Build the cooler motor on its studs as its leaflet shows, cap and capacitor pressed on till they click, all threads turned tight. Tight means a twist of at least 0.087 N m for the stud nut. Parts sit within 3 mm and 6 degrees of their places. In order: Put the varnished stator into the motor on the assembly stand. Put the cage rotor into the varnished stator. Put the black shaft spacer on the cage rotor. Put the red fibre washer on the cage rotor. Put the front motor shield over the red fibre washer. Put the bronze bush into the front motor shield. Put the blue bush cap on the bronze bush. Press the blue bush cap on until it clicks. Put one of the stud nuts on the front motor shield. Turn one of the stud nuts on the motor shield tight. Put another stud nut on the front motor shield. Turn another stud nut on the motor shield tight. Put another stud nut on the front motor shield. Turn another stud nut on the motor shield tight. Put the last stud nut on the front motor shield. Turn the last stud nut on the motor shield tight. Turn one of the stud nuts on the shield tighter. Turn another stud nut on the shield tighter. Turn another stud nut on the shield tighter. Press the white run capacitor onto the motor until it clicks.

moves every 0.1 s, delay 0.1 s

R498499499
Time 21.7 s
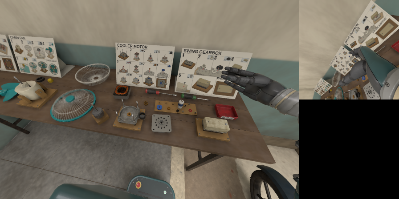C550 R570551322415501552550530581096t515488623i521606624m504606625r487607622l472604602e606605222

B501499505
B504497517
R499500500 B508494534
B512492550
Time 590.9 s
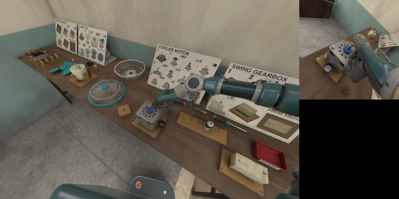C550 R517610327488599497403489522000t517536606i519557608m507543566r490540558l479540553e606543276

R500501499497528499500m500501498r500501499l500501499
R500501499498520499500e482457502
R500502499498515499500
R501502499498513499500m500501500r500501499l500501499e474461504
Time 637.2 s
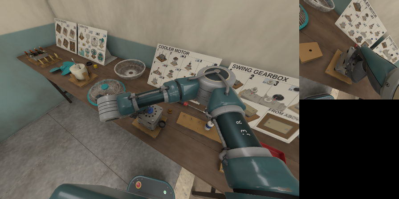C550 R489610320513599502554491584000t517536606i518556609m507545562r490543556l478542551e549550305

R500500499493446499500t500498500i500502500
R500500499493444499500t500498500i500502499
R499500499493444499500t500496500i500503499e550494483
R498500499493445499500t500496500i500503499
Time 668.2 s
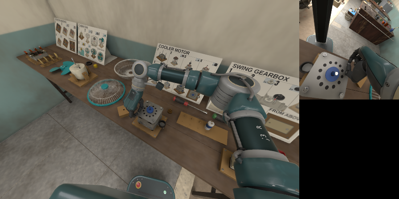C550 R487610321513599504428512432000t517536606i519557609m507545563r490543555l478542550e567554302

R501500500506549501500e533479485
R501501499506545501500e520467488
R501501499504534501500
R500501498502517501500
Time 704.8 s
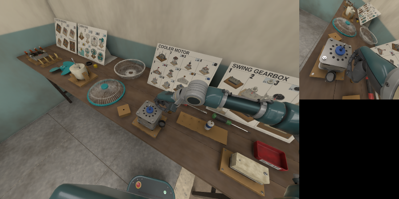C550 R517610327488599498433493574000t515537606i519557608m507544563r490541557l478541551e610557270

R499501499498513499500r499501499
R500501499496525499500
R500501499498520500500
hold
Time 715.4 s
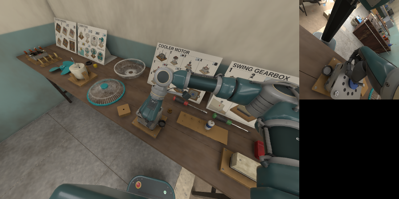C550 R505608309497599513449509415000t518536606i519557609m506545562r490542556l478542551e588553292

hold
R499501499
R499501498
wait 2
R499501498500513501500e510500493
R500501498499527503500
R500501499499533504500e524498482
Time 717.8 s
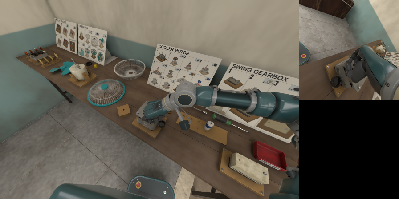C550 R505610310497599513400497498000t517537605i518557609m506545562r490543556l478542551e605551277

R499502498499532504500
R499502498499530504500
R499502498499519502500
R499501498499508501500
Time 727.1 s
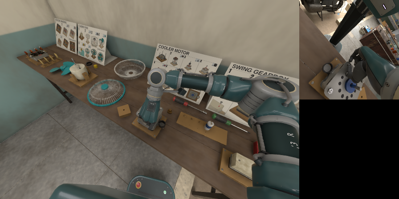C550 R505610309497599513469511406004t515534606i518561609m506545563r490543556l478541551e583552295

hold
hold
hold
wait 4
R500501499500512502500t507524482
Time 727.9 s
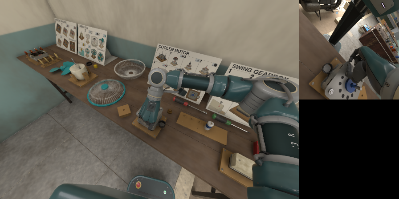C550 R505610309497599513468511406004t515534606i518561609m506545563r490543556l478541551e583552295

R500501500499525503500
R500501500499530504500i505477485e524501485
R499501498499529503500t505523485i504481487
R499501498500519502500
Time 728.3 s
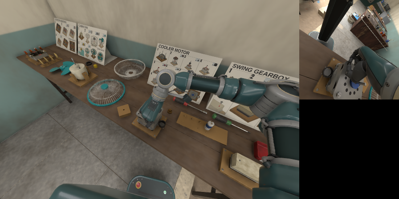C550 R505609309497599513438508422000t517536605i519556606m506545563r490543556l478541551e589551291

hold
Ri505480485
hold
hold
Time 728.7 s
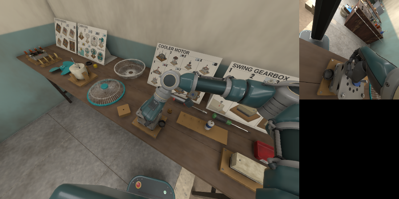C550 R505609309497599514429508430000t516536606i519556607m506545562r490543556l478541551e593551288

R499502498499512502500
R500502499498525503500
R500502499498530504500e520498483
R500502499499529504500
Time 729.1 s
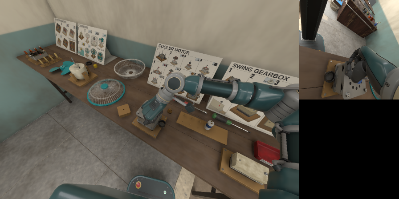C550 R505609310497599513415504448000t516537606i519557607m506545562r490543556l478541551e596551286

R499502498499519502500
hold
hold
hold
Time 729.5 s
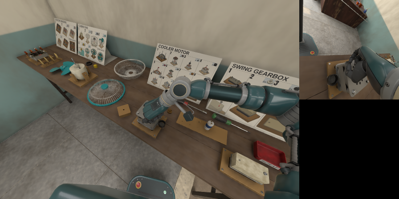C550 R505609310497599513405502467000t516537606i519557607m506545562r490543556l478541551e601550282

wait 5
Rt504522484i505479483
R499502498500502501500
R499502498500512502500
R500503498499523503500
R500503498499529503500
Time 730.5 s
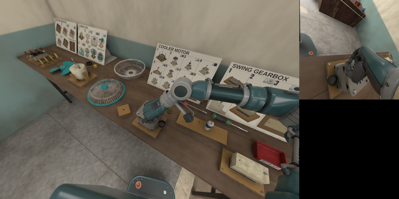C550 R505609310497599513403500474000t516536606i519557607m506545562r490543556l478541551e602550280

R499503498499529503500
R499502498499519503500e505494493
hold
hold
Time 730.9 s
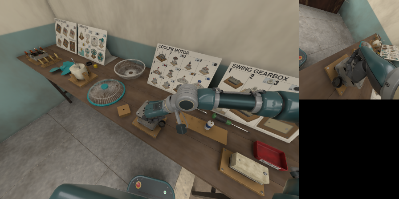C550 R505609310497599514401495511000t516537606i519557607m506545562r490543556l478541551e605546276

hold
hold
hold
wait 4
R499503499499513501500
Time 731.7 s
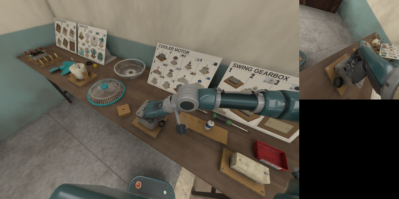C550 R505608310497599513401495511000t516536606i519557607m506545562r490543556l478541551e606545276

R500503498499525502500
R500503498499530503500
R499503498498529503500t505522486i505478482
R499503498499519503500
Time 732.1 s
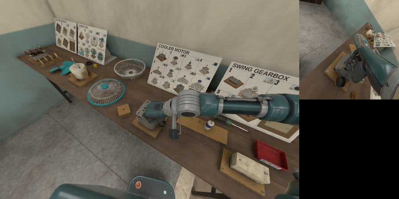C550 R505608310498599514408492539000t516536605i519557607m506545562r490543556l478541551e607547275

hold
hold
hold
hold
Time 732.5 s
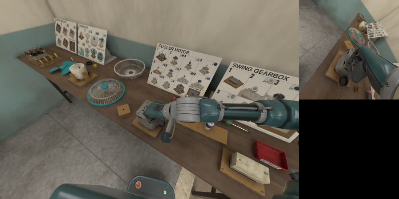C550 R505608310497599514416490553000t515536606i519557608m506545562r490543556l478541551e607550275

hold
Rt503516491i503483488
R499502499499499499500t501505498i501495497
R499502498499495499500t500499500i500501500
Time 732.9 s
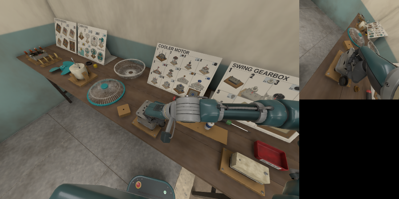C550 R505608310497599514416490553000t516536606i519557608m506545562r490543556l478541551e607550275

R499503498500490499500t500498500
R499502498501481498500t500497500i500502500e498482500
R499501499501473496500t500497500i500503500
R498500500501469496500t500497500i499503500
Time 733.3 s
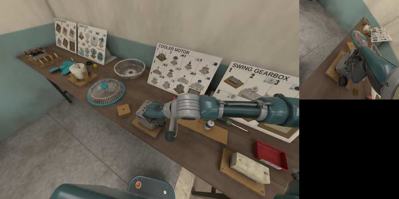C550 R505609309497599513409492540002t516535605i519559608m506545562r490543556l478541551e606546275

R498500500501466496500i499503500
R498499500502464496500e493521510
R497499499501463496500e492539512
R498500498501458495500m500499504r500498503l500500502
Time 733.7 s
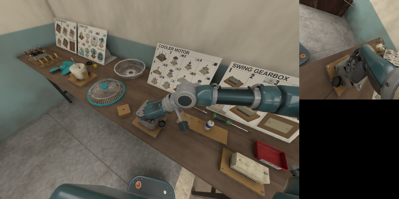C550 R505609310498599513400498499006t515532605i518562607m506545562r490543556l478541551e603545279

R498500498502451494500t501500501m500498507r500497504l500499503
R497499499502447494500m500499507r500498506
R498500499502446493500m500500506l501497503
R498500498502445493500t501500500m500500504r500500504l501498503e458495528
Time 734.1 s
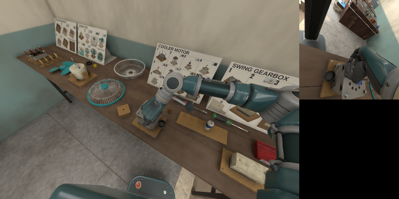C550 R505609309497599513428507431006t516532606i518562607m506543569r490540560l478540554e593554288

R499500498502446493500r500501503l501499503
R499500499502461494500m500500502r500500502
Rr500500502l500500502
R500500500501496498500
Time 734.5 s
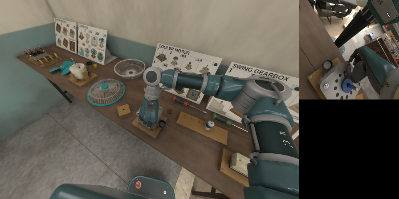C550 R505609309496599512491512401006t517532606i518563607m506543573r490541564l479539557e578553297

Rm500500501l500500502
Rt501501500i500499500
Rt500505500i500495500
hold
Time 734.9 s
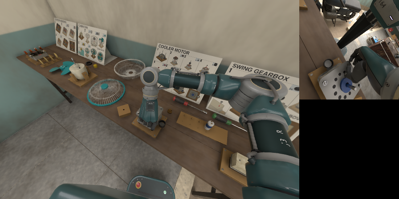C550 R505609309497599512495512401005t517532606i518562607m506543574r490540566l479539559e577552298

Ri500495500
Rt500497500i500495500
hold
Rt501504497i501495497
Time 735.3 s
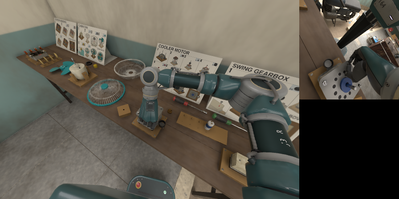C550 R505609309497599512495512401001t517534607i518557608m506543574r490540566l479539559e577552298

Rt502515492i503487491m500500497r500500497l500501498
R499501500t504523486i505481485l501500497
Rt503522486i505479483m500500497r500500497l501501497
Rt504523485i506477482m500500497r500500497l501501497
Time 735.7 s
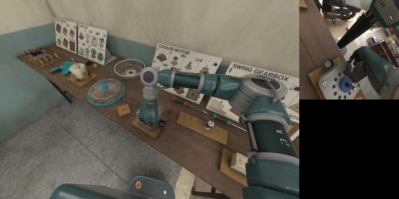C550 R505609309497599513495512401000t517536605i519556608m506543571r490540563l479539557e577552298

Rm500500497r500500497
Rm500500497r500500497l500500498
Rm500500497r500500497l500500498
hold
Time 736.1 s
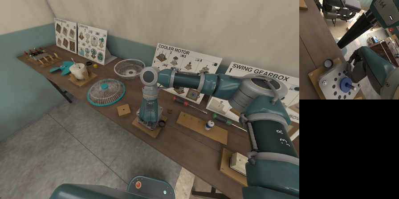C550 R505609309497599513495512401000t517536606i518557608m507543568r490540560l479540554e577552298

Rm500500497r500501498l500501498
R499501499500501500500
R499501499500509501500
R499501499500521503500m500501498r499501499l500501499e516503492
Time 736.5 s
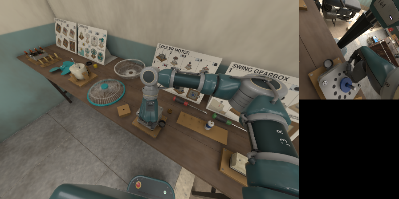C550 R505609309497599513494512401000t517536606i518557608m507543565r490541558l479541552e577552298

R499501499499529504500
R499501499499531504500
R499501499499523503500m500501499r500501499e519501489
hold
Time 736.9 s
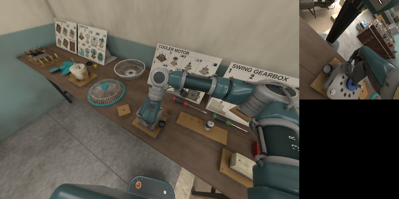C550 R505609309497599513456510411000t516536606i518557608m507544563r490542557l478542551e585554294

hold
hold
R499502499500513502500
R499502499499526503500
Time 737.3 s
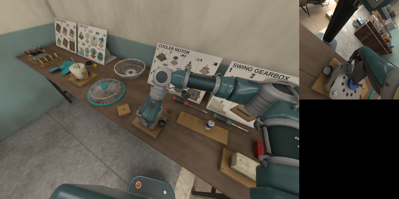C550 R505608309497599513451510414000t516536606i518556608m507545562r490542556l478542551e587552293

R500502499499531504500
R500502499499529503500
R500502499499518502500
R500502498499507501500
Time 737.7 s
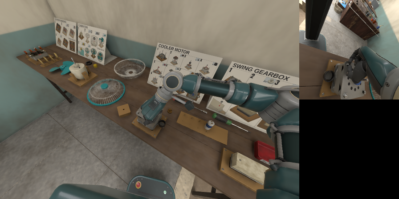C550 R505608310497599513420506441000t514536606i519556608m507545562r490542556l478542551e595554287

hold
hold
R500502498500512501500e508497493
R500502498499525503500
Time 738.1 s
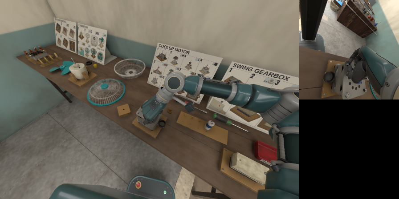C550 R505608309497599513417505444000t514536606i519555608m507545562r490542556l478542551e596554286

R500502498499530504500t508524483
R500502498499529504500
R500502497499519502500
hold
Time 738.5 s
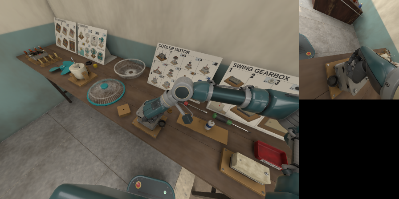C550 R505608310497599513402499481000t513536606i519555608m507545562r490542556l478542551e602552280

hold
hold
R500503497500513501500
R500503497499525503500e509493490
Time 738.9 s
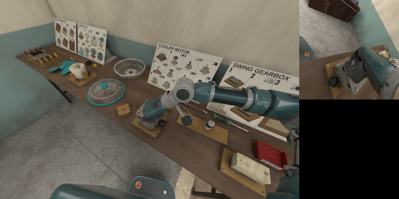C550 R505608310497599513401499486000t513536606i519555608m507545562r490542556l478542551e603551279

R500503497499530504500
R500503497499529504500
R500503496499519503500t511523483i505479483
hold
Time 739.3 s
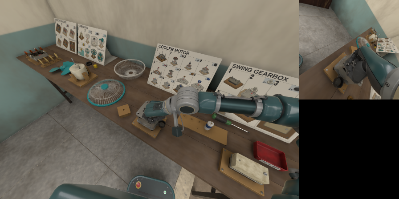C550 R505609310497599514404493526000t512537605i519555607m507545562r490542556l478542551e606550275

hold
hold
Rt509518489i504484488
R499502494499498499500t503506497i501494497
R499502494500496499500t500499500i500501500
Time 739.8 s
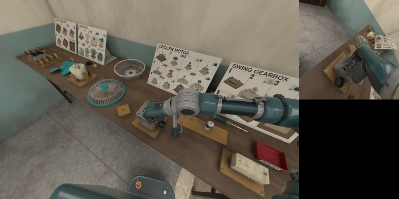C550 R505609310497599514404493529000t513537605i519555607m507545562r490542556l478542551e607551274

R499503494500492498500t500498500
R499503495500481497500t501497500i500502500
R499502498501469496500t501497500i500501500
R498500500502462496500t501495500i499505499m500499502r500499501l500499501
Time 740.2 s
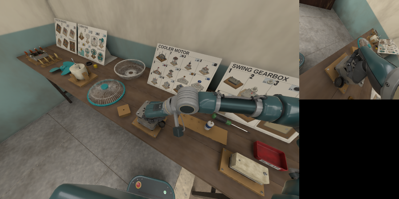C550 R505610310498599513401496515001t513535605i518558608m507545562r490542556l478542551e606550276

R498500499501457495500t502496501i499505500m500499506r500499504l500500503
R497499499501464496500t503499501i499505500l500499503
R497499499501481498500t503500501i500502501m500500506r500499507l501497504
Rm500500506l501498505
